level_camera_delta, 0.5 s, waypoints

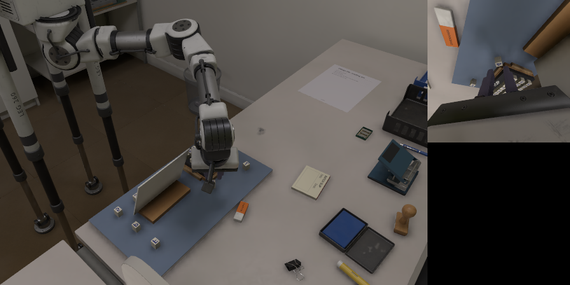R 4 677 653, -2 93 37, -100 -1 -5, 21. Camera 1494, 0 65 76, 100 -1 0

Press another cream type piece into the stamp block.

R498508498500499500500
